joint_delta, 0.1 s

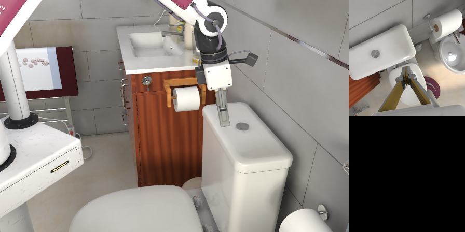R joints -48 35 93 1 40 13, 427 451 908, 14 16 -98, 56 -82 -6, 0. Camera 748 -275 1338, -49 74 -47, 83 55 0

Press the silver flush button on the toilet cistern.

R458558407499510492500
